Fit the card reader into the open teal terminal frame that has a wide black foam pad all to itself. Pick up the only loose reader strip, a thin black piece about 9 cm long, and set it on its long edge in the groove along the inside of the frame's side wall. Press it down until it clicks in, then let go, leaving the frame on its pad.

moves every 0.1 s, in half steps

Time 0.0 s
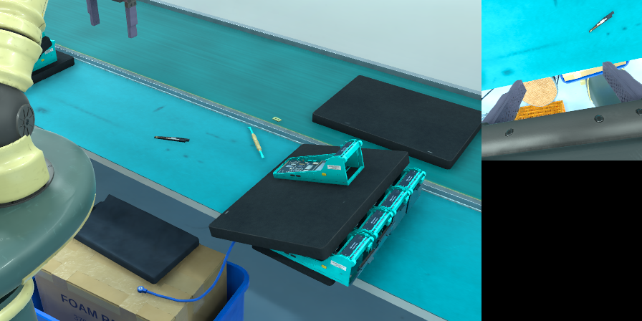C535 R425649584500600499580500441110e421559512

hold
R506506496500498500500
R516518492500494500500
R534536483500488500500
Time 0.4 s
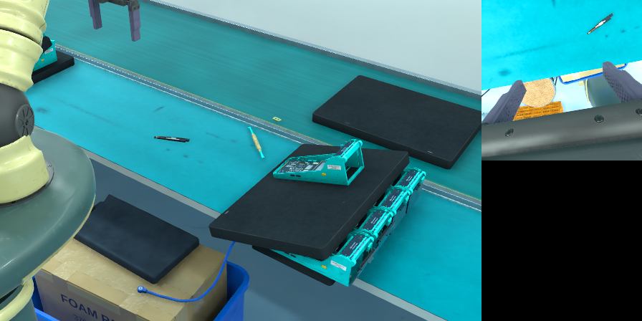C535 R427651583500600500582500443110e422559512

R551558473500480500500
R561572469500476500500
R561580469500474500500
R557584471502474500500
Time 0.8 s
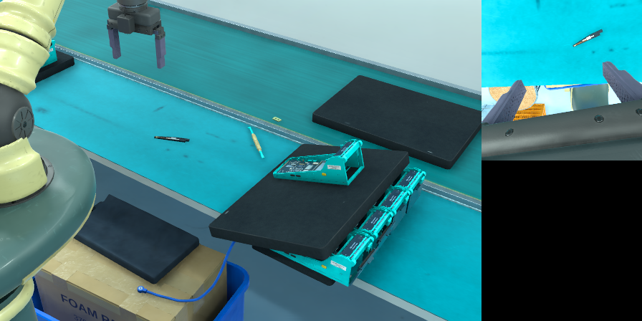C535 R439665577500600499590500457110e431562513

R553588471502474500500
R549592473500474500500
R544596477500474500500
R536596481500476500500
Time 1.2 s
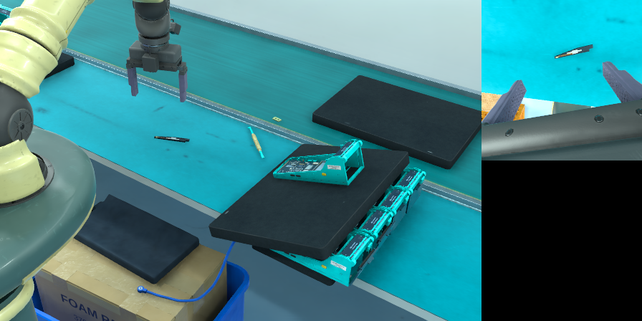C535 R451689571500600500598500478110e441572515

R530594485500480500500
R522580490502486500500
R514556494502492498500
R506528496
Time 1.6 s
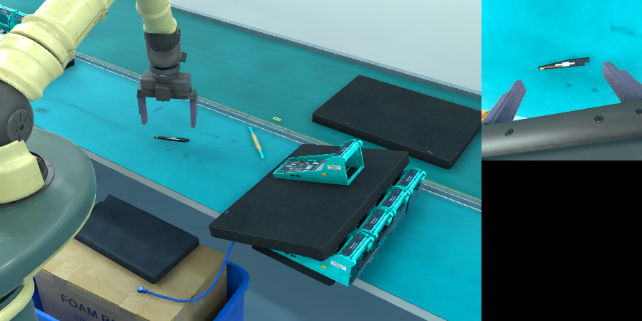C535 R455704569500600500599500488110e446584519

R500510498500500500500
hold
hold
R500498500
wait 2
R500498500
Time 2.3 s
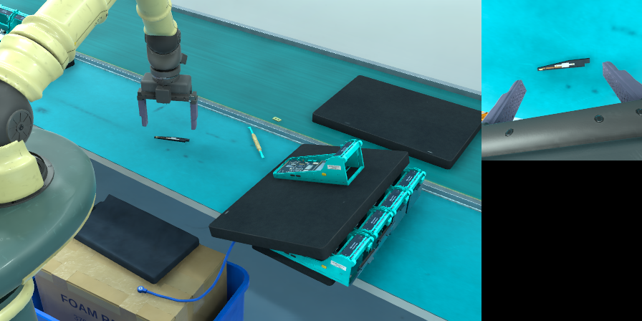C535 R455704569500600500599500487110e447585519

hold
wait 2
R500506500
R502516500500502500497
R504528500500506500500
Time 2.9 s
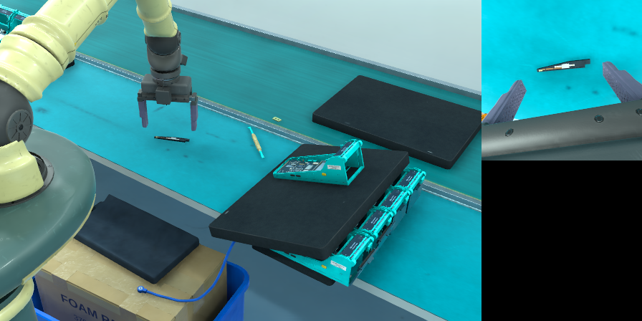C535 R455705569500600500599500487110e447586519

R504536502500508500497
R504534502500506500497
R502528500500502500497
R502518500500502500497
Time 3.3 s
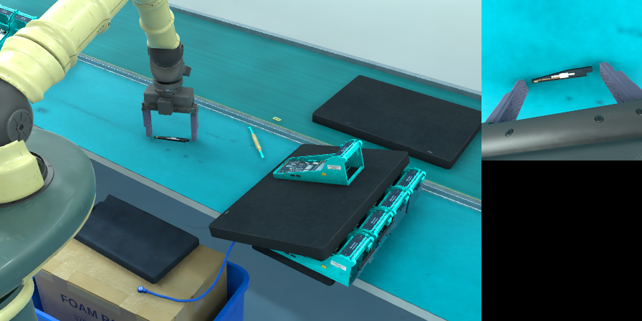C535 R456713569500600500598500483103e447592521

R500510500500500500497
R500504500500500500496
hold
hold
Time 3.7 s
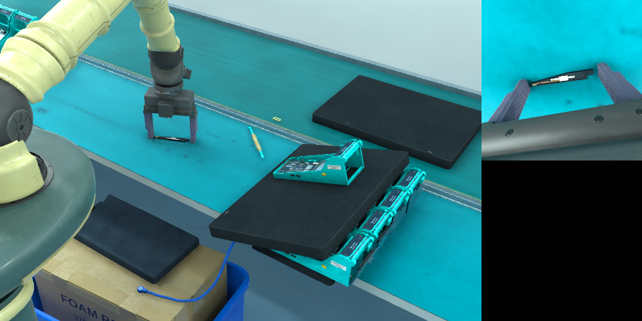C535 R456714569500600500598500482097e447593522

R498500500500500500497
hold
R500500500502500500497
hold
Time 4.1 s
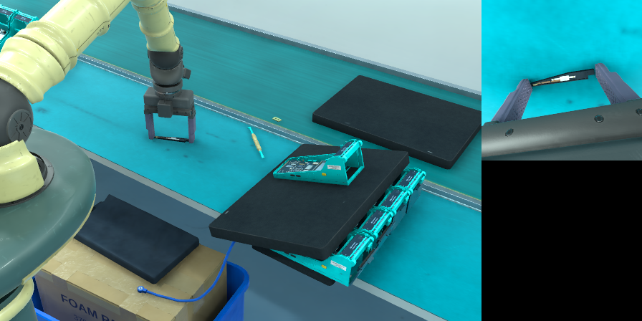C535 R456714569500600500598500482091e447593522

R502500500500500500497
hold
R500500500500500500497
hold
R500500500500500500497
hold
R500500500500500500497
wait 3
R500502500
hold
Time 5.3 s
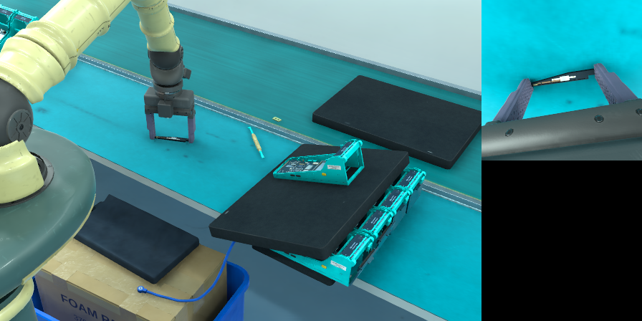C535 R456714569500600500598500482088e447593522

hold
R502494494500498500500
R506486488500494500500
R514476476500486500500
R519472464500480500500
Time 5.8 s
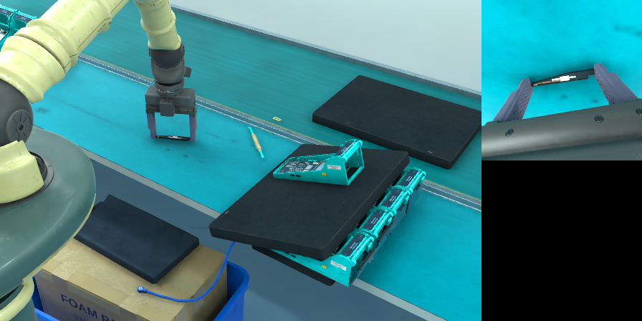C535 R457712566500600500599500488088e449590520

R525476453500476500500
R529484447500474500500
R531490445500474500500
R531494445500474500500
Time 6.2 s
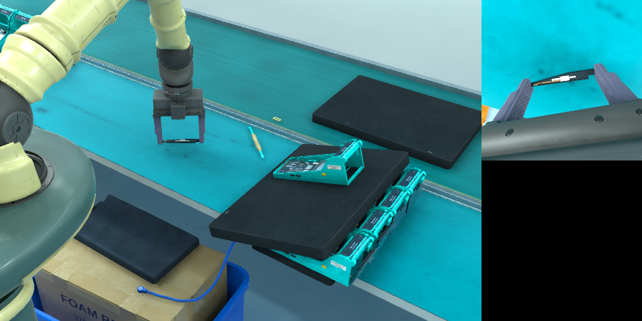C535 R463708555500600500600500506088e455583514

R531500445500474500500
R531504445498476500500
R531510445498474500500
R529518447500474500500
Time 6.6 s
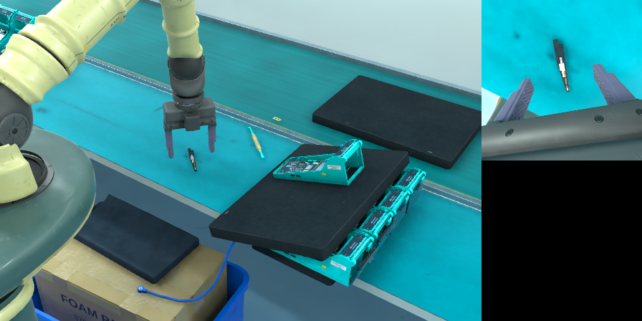C535 R470709544500600500597500526085e462580508

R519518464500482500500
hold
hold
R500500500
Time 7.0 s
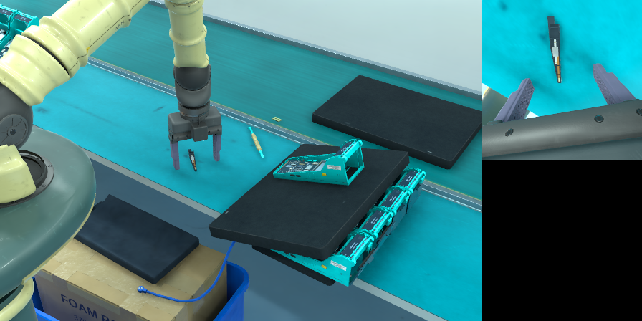C535 R472711539500600500594500534085e465581506

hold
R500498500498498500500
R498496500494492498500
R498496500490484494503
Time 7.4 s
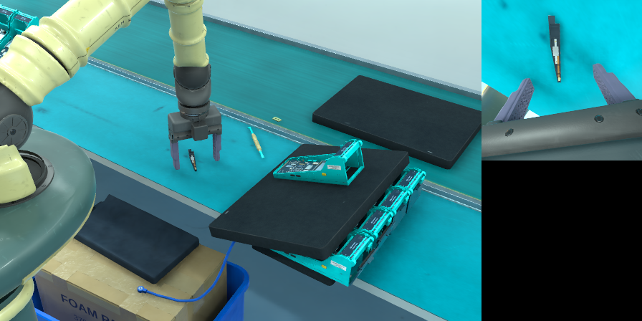C535 R472711539500600498593501536085e465581506

R498496500482474490500
R496494500476464486503
R498492500474460483500
R498490500476458480503
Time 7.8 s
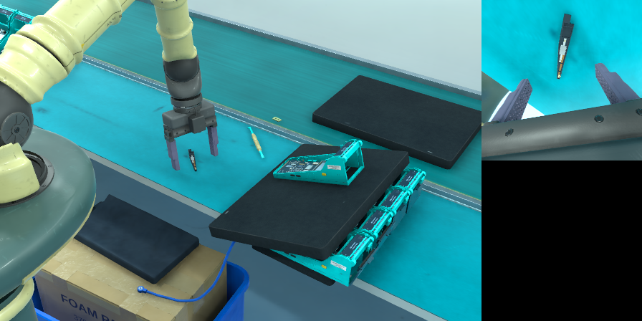C535 R472710539512598483582500558091e456582513

R500490500476458478500
R500490502478458476500
R500492504479458474500
R498490504481458472505
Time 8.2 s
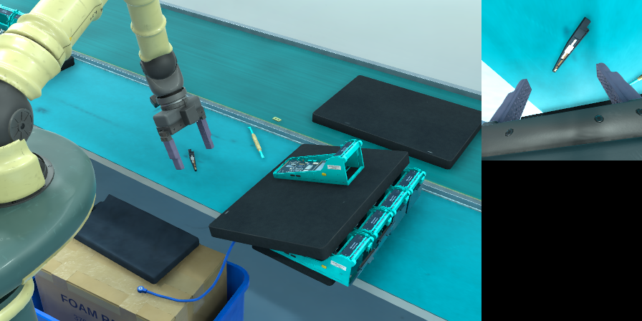C535 R472708539535590475559500581094e441584521

R498490506483458472500
R500490508485458470503
R500490510487460468500
R498490512491460468500
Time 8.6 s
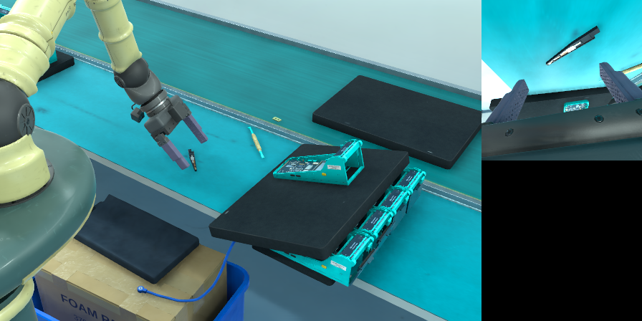C535 R472706541558579479534500594102e421587527

R498492512493458468500e392532516
R496494512495458468505e388544512
R496494514499458466500e388554506
R494494514501458468500e396562500
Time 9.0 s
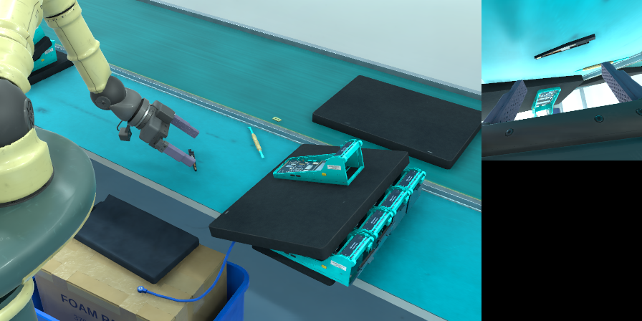C535 R472704544581559501499500600107e397597530

R494498512503462470500e418568498
R494502512503468474503
R496506510504478482500
R496504506502486490500
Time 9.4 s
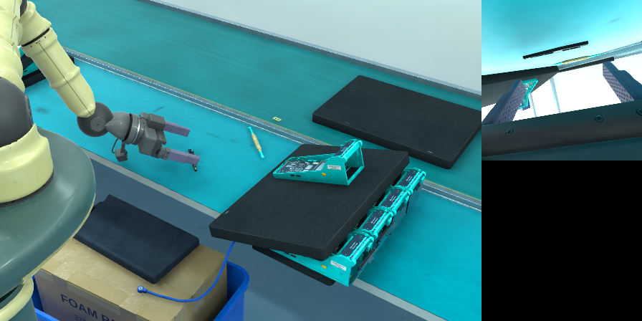C535 R471704547587543523475500597110e384609530

hold
hold
R500500500
hold
R500504498500500500494
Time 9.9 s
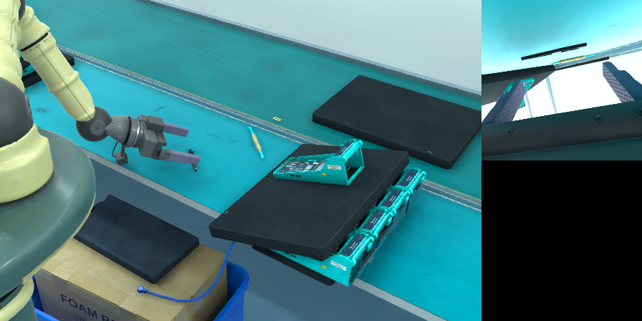C535 R470704547588541525472500596110e383610529

R502516498
R504526498500500500494
R504532496
R502528496
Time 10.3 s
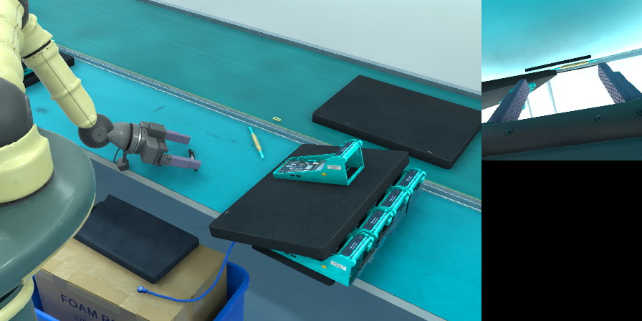C535 R471709547588541525472500596098e384615530

R502520498
R502510500
hold
hold
R502502500500500502500
